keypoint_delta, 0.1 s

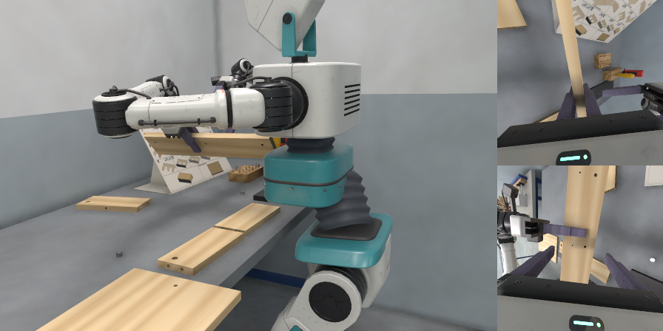R -103 159 1321, -31 70 -64, 32 71 63, 126. L -169 212 1290, 29 73 62, 28 -69 67, 18. Base. Camera 420, -1 21 98, 100 3 0

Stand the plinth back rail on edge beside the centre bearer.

R500500499500500500500499501 L485495476479522484494496505
